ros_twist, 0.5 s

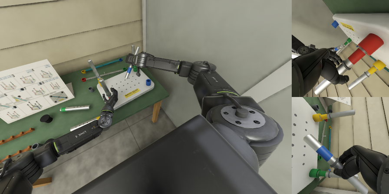R 690 -242 208, 57 -38 -72, 70 69 19, 19, tips 13 23 104, 16 54 105, 3 54 105, -10 53 102, -23 49 92. L 556 -9 155, 99 13 4, -13 99 2, 42, tips 13 -12 104, 18 -67 105, 4 -67 105, -10 -67 102, -23 -68 92. Base. Camera 117 -36 651, 49 -28 -82, -49 -87 0

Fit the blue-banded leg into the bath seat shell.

right_twist: {linear: {x: -0.057, y: -0.076, z: -0.007}, angular: {x: -0.54, y: -0.20, z: -0.05}}
right_gripper: {position: 0.004}
right_thumb: {thumb_x: 0.000, thumb_y: 0.000, thumb_z: 0.000}
right_index: {index_x: 0.000, index_y: 0.000, index_z: 0.000}
right_middle: {middle_x: 0.000, middle_y: 0.000, middle_z: 0.000}
right_ring: {ring_x: 0.000, ring_y: 0.000, ring_z: 0.000}
right_little: {little_x: 0.000, little_y: 0.000, little_z: 0.000}
left_twist: {linear: {x: -0.101, y: -0.013, z: 0.031}, angular: {x: 0.00, y: 0.00, z: 0.00}}
left_gripper: {position: 0.043}
left_thumb: {thumb_x: 0.000, thumb_y: 0.000, thumb_z: 0.000}
left_index: {index_x: 0.000, index_y: 0.000, index_z: 0.000}
left_middle: {middle_x: 0.000, middle_y: 0.000, middle_z: 0.000}
left_ring: {ring_x: 0.000, ring_y: 0.000, ring_z: 0.000}
left_little: {little_x: 0.000, little_y: 0.000, little_z: 0.000}
cmd_vel: {linear: {x: 0.000, y: 0.000}, angular: {z: 0.000}}
